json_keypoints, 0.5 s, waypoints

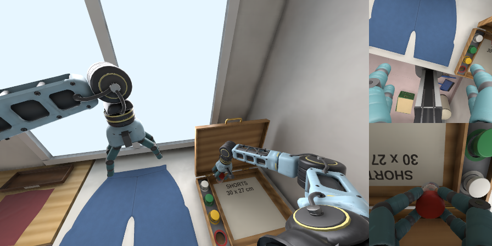R 424 -420 108, 0 0 -100, 26 97 0, 20, tips 19 -18 130, 19 18 130, -19 20 130, -19 -21 130. L 411 -14 489, 0 0 -100, 0 -100 0, 112, tips 19 66 131, 19 -66 131, -19 -66 131, -19 66 131. Base. Head -26 34. Camera 133 -40 778, 74 -36 -56, -43 -90 0
{"right": {"points": [424.5, -420.4, 228.0, 419.4, -439.6, 108.0, 429.6, -401.3, 108.0], "thumb": [18.8, -18.0, 129.8], "index": [18.6, 17.9, 129.9], "middle": [-18.6, 20.0, 130.4], "ring": [-18.6, -20.7, 130.4]}, "left": {"points": [411.2, -14.4, 608.6, 411.0, -80.1, 488.5, 411.0, 51.6, 488.7], "thumb": [18.6, 66.1, 131.0], "index": [18.6, -66.1, 131.0], "middle": [-18.6, -66.1, 131.0], "ring": [-18.6, 66.1, 131.0]}, "base": [0.0, 0.0, 0.000], "head": [-0.448, 0.596]}

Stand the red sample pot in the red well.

{"right": {"points": [241.5, -352.0, 232.3, 237.5, -363.7, 112.3, 244.0, -339.5, 112.3], "thumb": [19.0, -12.7, 128.0], "index": [18.6, 6.9, 126.9], "middle": [-18.6, 5.0, 125.4], "ring": [-18.6, -6.3, 125.5]}, "left": {"points": [411.7, -14.8, 612.3, 411.6, -80.6, 492.3, 411.6, 51.1, 492.4]}}
